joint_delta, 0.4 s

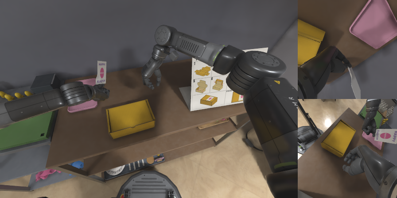R joints 91 13 -88 62 110 -84 -58, 512 -24 983, -1 -27 -96, -30 92 -26, 11, tips 15 34 124, 21 60 125, 4 60 125, -12 61 122, -27 63 109. L joints 68 61 -81 121 34 -61 -107, 531 250 964, 99 -3 -13, 13 10 99, 0, tips 9 -51 120, 19 -39 121, 6 -45 64, -10 -42 57, -22 -41 52. Torso joints 310. Base. Head 0 49. Camera 85 2 1396, 63 0 -77, 1 -100 0

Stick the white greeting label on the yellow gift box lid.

R500500500500500500500501t500500500i500500500m500499499r500500500l500500500 L494507467600502544471500t507501501i499496502m500500500r500499499l500500500 B500500500 E499500
